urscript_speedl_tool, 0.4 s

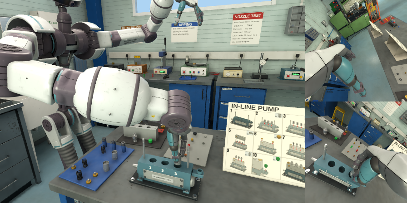R 81 400 576, 0 100 0, 37 0 93, 18, tips 21 37 153, 34 74 155, 8 76 154. L 216 -98 1191, -1 100 0, -99 -1 10, 119, tips 21 14 152, 30 -130 154, 6 -130 154. Base. Camera 540, -1 32 95, 100 3 0

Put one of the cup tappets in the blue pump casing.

speedl(in_tool([0.000, 0.002, 0.044, 0.00, 0.00, 0.00]), a=5) # right
rq_move(248) # right
set_thumb([0.000, 0.000, 0.000]) # right
set_index([0.000, 0.000, 0.000]) # right
set_middle([0.000, 0.000, 0.000]) # right
speedl(in_tool([0.000, 0.000, 0.000, 0.00, 0.00, 0.00]), a=5) # left
rq_move(0) # left
set_thumb([0.000, 0.000, 0.000]) # left
set_index([0.000, 0.000, 0.000]) # left
set_middle([0.000, 0.000, 0.000]) # left
set_base([0.000, 0.000, 0.000])
